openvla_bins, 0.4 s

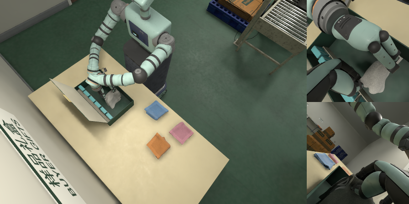R -291 -86 1270, 41 73 55, 60 24 -76, 4, tips 13 36 102, 18 52 106, 3 53 106. L -345 -35 1244, 41 73 55, 60 24 -76, 0, tips 10 -38 102, 15 -50 105, 4 -43 102. Base. Camera 1257, 7 -41 -91

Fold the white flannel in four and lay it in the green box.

115 120 139 128 128 128 0 128 128 128 128 128 128 128 128 128 115 120 138 128 128 128 0 128 128 128 127 129 127 128 128 128 128 128 128
